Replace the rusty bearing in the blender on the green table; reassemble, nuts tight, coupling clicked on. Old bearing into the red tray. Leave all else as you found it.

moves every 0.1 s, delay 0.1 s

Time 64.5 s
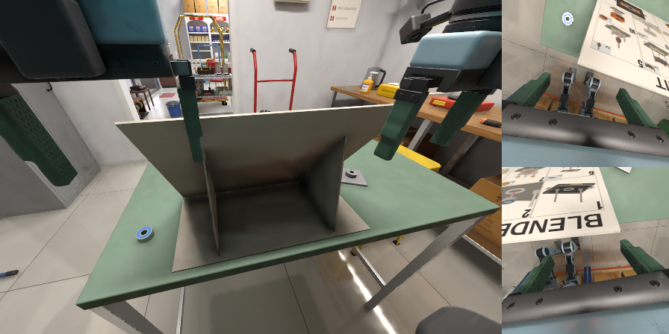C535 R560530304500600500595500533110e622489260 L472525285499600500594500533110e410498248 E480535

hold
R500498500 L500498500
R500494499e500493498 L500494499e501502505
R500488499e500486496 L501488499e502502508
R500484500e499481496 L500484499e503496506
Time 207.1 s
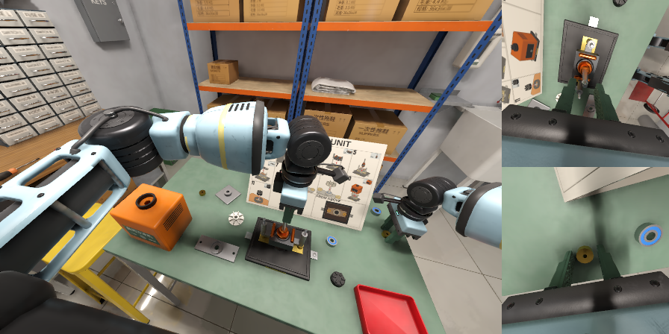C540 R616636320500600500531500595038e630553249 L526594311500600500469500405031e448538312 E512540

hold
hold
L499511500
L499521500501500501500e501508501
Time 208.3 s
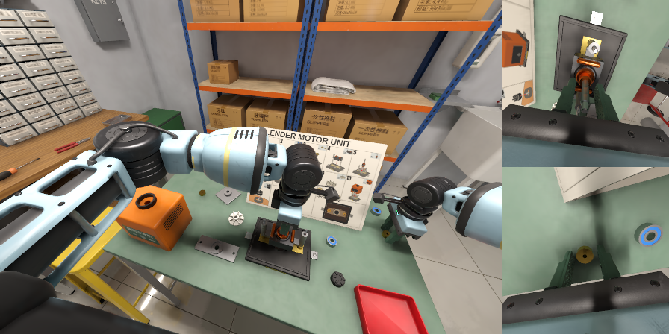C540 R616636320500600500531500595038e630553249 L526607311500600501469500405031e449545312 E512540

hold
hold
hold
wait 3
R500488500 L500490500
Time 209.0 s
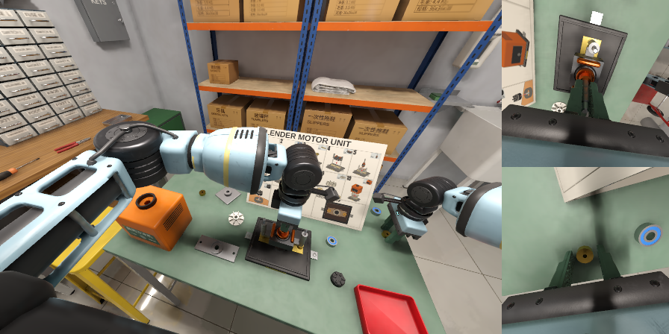C540 R616636320500600500531500595038e630553249 L526607311500600501469500405011e449545312 E512540

R498475499500500500504 L500478500
R491462498 L500468500
R483457497500500500506 L500465499
R473458497e500480501 L500465500
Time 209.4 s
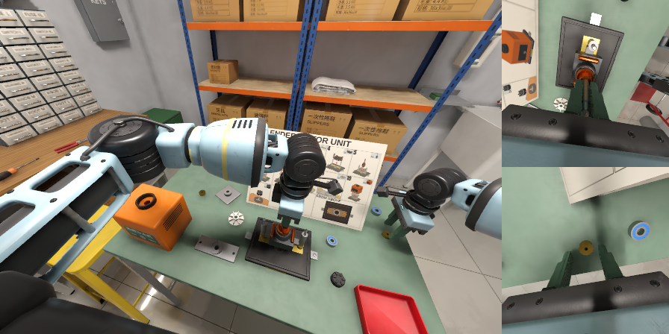C540 R614626320500600500531500595042e631549247 L526599311500600500469500405011e448541312 E512540

R465463497499500500504e497481505 L501466500500500499500e500481498
R459469496e494485508 L501467500e500481498
R455472495500499500504e492487511 L500467500e500482497
R453476495e490488514 L500467499e501483496
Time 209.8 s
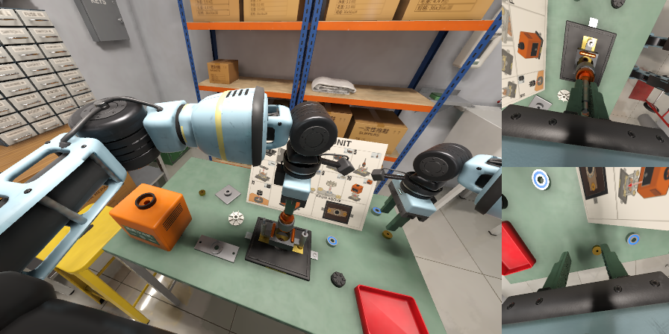C540 R600609319500600500531500595050e630541248 L526585311500600500469500405011e448533311 E512540

R452478496500500500504e487489517 L499468501e501483496
R452482495e484489519 L494474507
R450484496499500500504 L487480515
R449487496 L477490526
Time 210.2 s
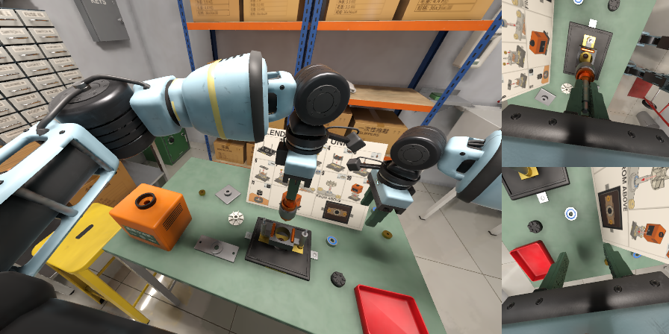C540 R579599317500600501531499595058e625536255 L525572312500600500469500405011e447526310 E512540

R448489495500500500504 L470500534
R448491495e474491523 L467506536
R448493496500500500504e470490524 L467509536
R448497496 L468510536
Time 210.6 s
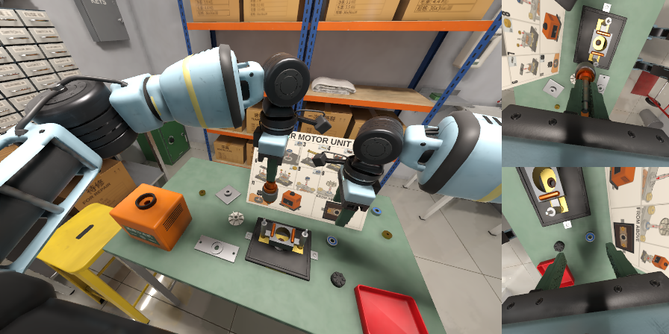C540 R553594315501600500531499595071e611531268 L511572328500600501469501405011e435529311 E512540

R448501496500500500504 L469511535e479508500
R450509495 L468513535500500500500e482507500
R455517496 L468514535e484509500
R470529497 L468515536e487510500
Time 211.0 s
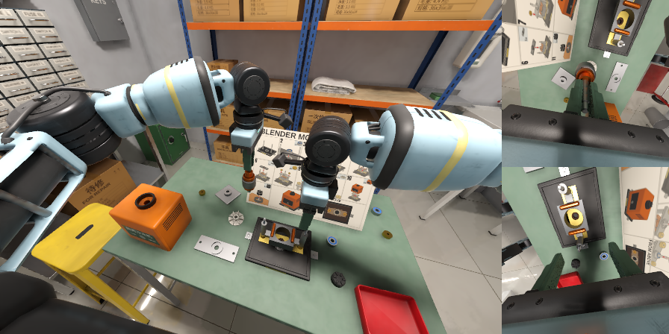C540 R533595313501600500531499595074e600531276 L499577342500600500469500405011e428532312 E512540

R486536499 L470514535e491508500
R496532500 L472513533500500500500e492507499
R500524500 L473514530e495508500
R500512500 L479510523e498506500
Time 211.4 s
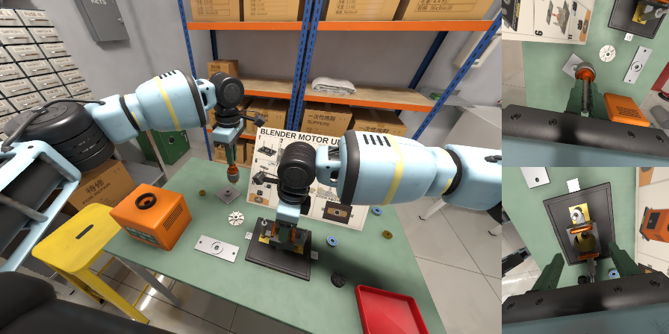C540 R524608313501600500531500595074e593538280 L486584358500600500469500405011e424536311 E512540

L485506515e499503500
L493501507e500501500
hold
hold
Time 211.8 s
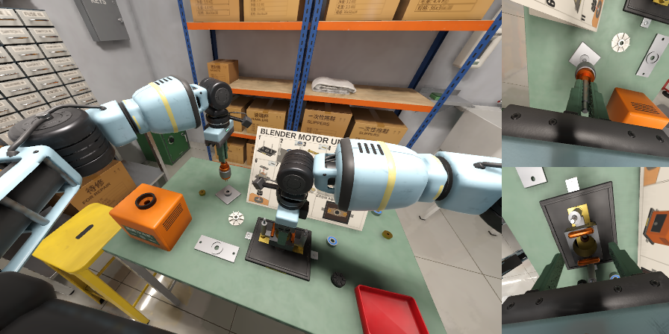C540 R524611313501600500531500595074e593540281 L479589365500600500469500405011e423539312 E512540

L501498499
hold
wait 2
L501498499
hold
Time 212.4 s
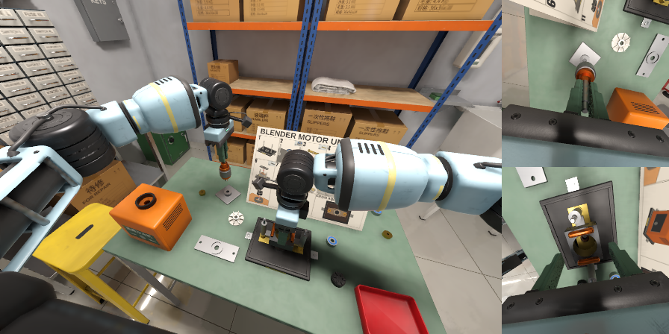C540 R524611313501600500531500595074e593540281 L479588365500600500469500405011e423539312 E512540

hold
hold
R500510499 L500506500
R500521499500500501500 L499515501
R500525499 L499521501
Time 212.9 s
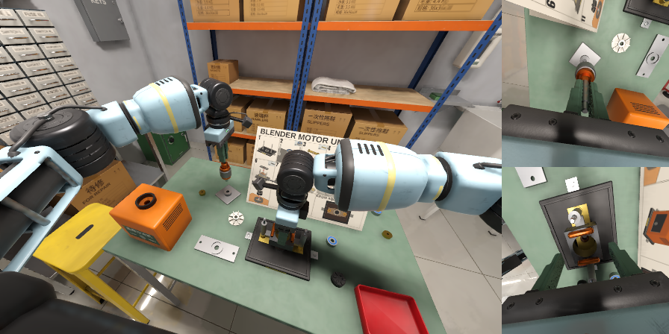C540 R524613313501600500531500595074e593541281 L479590365500600500469500405011e423539312 E512540

R500522500 L499521501
R500516500 L499520501
R500510500500500500460 L499518501e500507500
R500505500500500500460 L499513500e500504500
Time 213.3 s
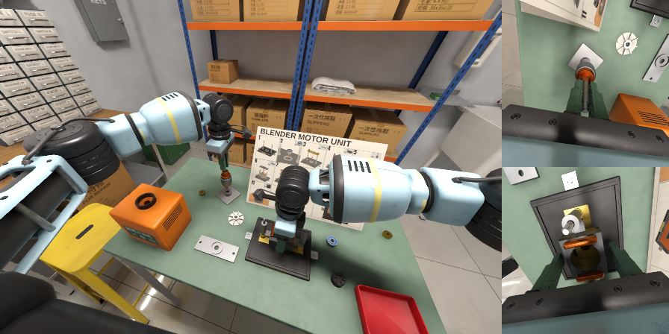C540 R524623312500600500531500595074e592546281 L479600366500600500469500405011e423545312 E512540

R500502499500500500460 L500508499e500503500
R501500500500500500490 L500504500e500502500
R501500500500500500490 L500504500e500502500
R501500500500500500490
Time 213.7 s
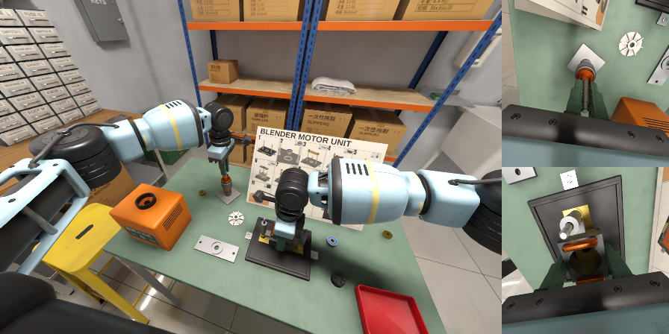C540 R524624312500600500531500595058e592547281 L479605366500600500469500405011e423546312 E512540

hold
hold
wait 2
R500489499 L500500500
R500477499e502484499 L500502500
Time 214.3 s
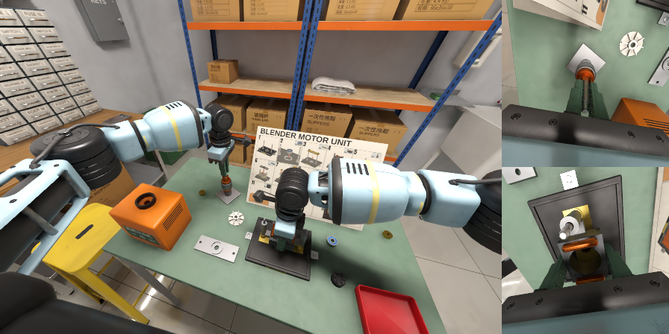C540 R524624312500600500531500595058e592547281 L479605366500600500469500405011e423547312 E512540

R500467500 L500503499
R500464499 L500503499
R500461499 L500504499
R500462499 L500503499
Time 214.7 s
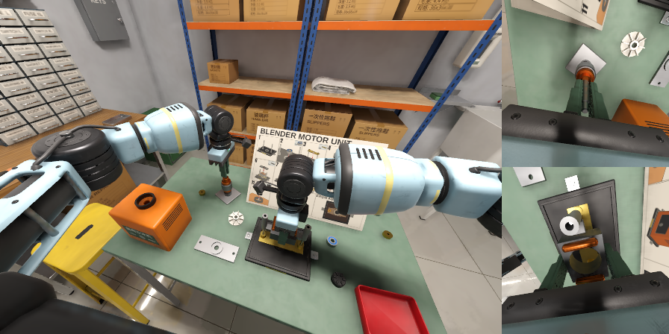C540 R524612312500600500531500595058e593540280 L479607366500600500469500405011e423548312 E512540

R501464499 L500502499
R505468499e505482495
R518475497e516486490
R533485495e528492484
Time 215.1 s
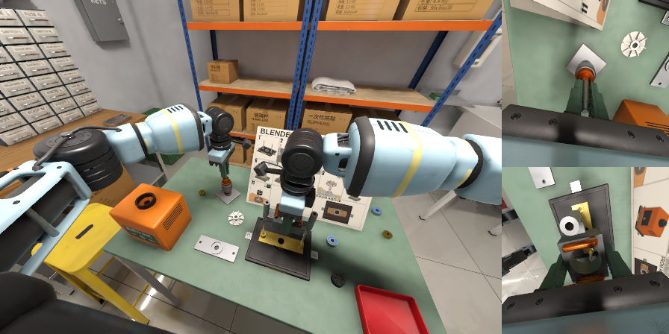C540 R525598312500600500531500595058e595533279 L479608366500600500469500405011e423548312 E512540

R544496493e536499479
R549503493e539503475
R550509492e538507473
R550512492e536507471
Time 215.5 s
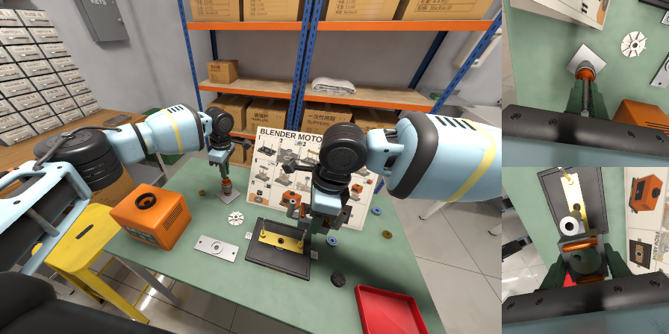C540 R543596310500600500531500595058e609533270 L479608366500600500469500405011e423548312 E512540

R548515492e532509471
R547517493500500500500e529511471
R545520494e526511471
R544524493e522512472
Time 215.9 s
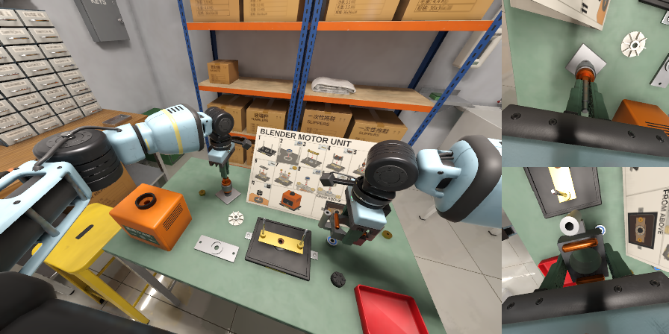C540 R565603306500600500531500595058e624537257 L479608366500600500469500405011e423548312 E512540

R542526494e519512474
R539531494500500500500e514514479
R530536495e510516484
R521536498e505514491
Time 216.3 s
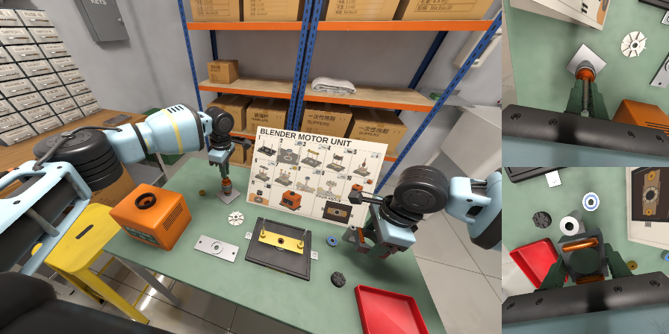C540 R583616303500600500531500595058e632543246 L479608366500600501469500405011e423548312 E512540

R510531499e501514498
R503521500e499509502
R499509501e498503503
Re499500501
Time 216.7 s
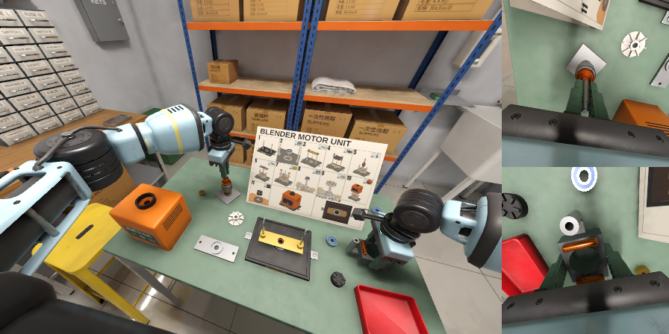C540 R589631302500600500531500595058e633549244 L479608366500600500469500405011e423548312 E512540

R499497500
hold
R500498500 L500504500499500499519
R500503500 L500503500
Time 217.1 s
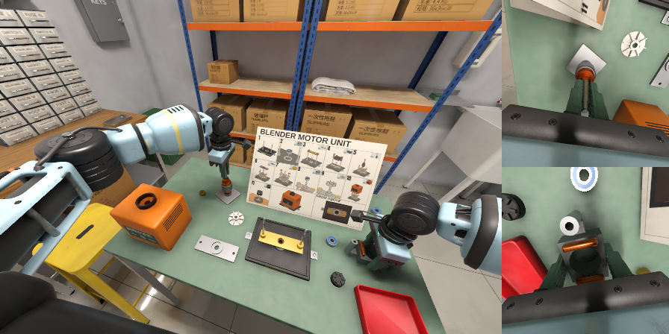C540 R589632302500600500531500595058e633550245 L479608366500600500469500405011e423548312 E512540

R499508500 L500502500
R499507500 L500498500501500500500
R500503500 L499496500
R500502499 L499488500
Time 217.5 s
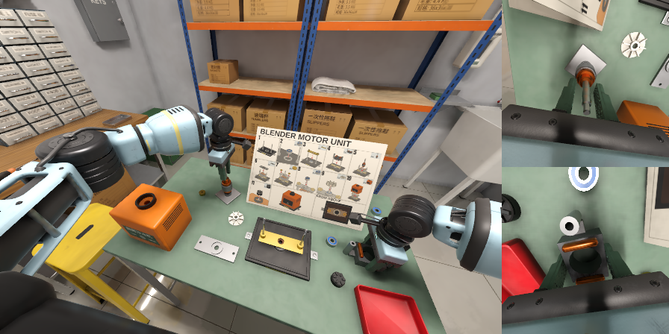C540 R589635302500600500531500595058e632551245 L479609366501600500469500405030e423548312 E512540

R500503499 L500477500
R500503499 L501464500
L502457498499500500503
L508458491e500477498
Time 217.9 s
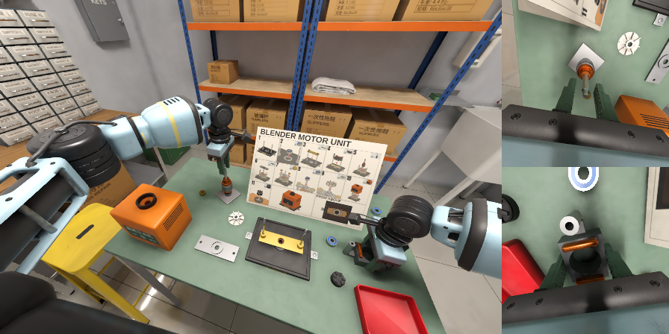C540 R589635303501600500531500595058e633552245 L479599366501600500469501405030e423544312 E512540

L516464483500500500504
L524475473
L530486467500500500504
L533495463
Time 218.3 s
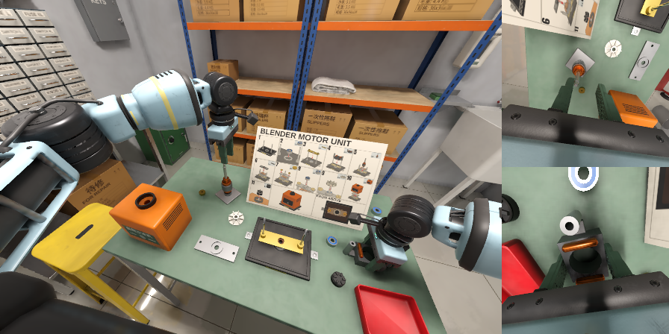C540 R589635302500600500531500595058e633551245 L485583359501600500469501405037e423536312 E512540

L533501463499500500504
L534505463e513497501
L534507463500500500503
L533509463
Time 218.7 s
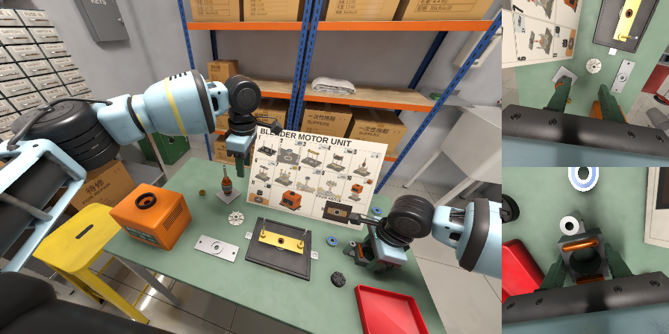C540 R589635302500600500531500595058e633551245 L499583342501600500469500405045e428535312 E512540

L532513464499500500504
L532515465
L531517465500500500504
L530521466
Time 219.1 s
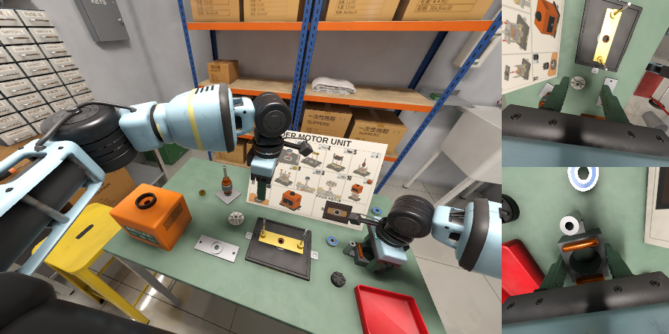C540 R589635302500600500531500595058e633551245 L513588326500600500469500405052e437537313 E512540

L528526469e524509499
L520531478
L511534488
L504538495
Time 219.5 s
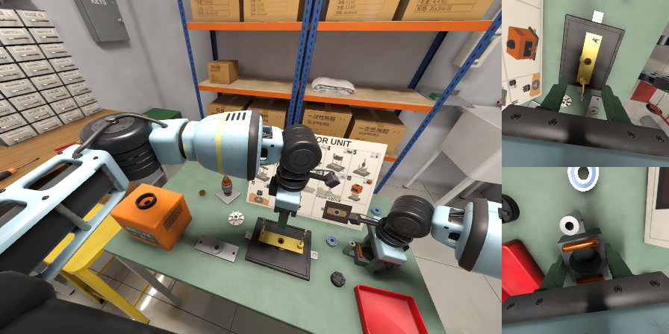C540 R589635303500600500531500595058e632551245 L525600313500600500469500405056e447542313 E512540

L501539499500500500503
L500532500
L500523500
L500511500
